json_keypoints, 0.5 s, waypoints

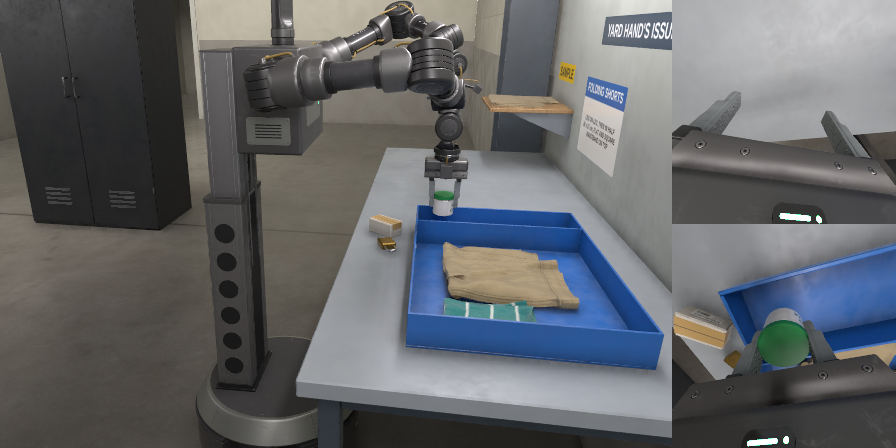R 507 -107 920, 0 0 -100, 100 -4 0, 52. L 542 309 1053, 4 8 -100, -44 -89 -9, 110. Base. Camera 399 -1531 1359, -12 93 -34, 99 13 0
{"right": {"points": [506.8, -106.5, 1040.5, 470.7, -105.3, 920.5, 542.5, -108.0, 920.4]}, "left": {"points": [537.0, 299.5, 1172.7, 512.8, 251.4, 1047.3, 570.6, 367.2, 1059.1]}, "base": [0.0, 0.0, 0.000]}

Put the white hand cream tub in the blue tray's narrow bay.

{"right": {"points": [505.3, -108.0, 1018.3, 471.5, -106.9, 898.3, 539.3, -109.5, 898.4]}, "left": {"points": [536.8, 299.7, 1172.8, 512.6, 251.4, 1047.5, 570.3, 367.3, 1059.1]}}
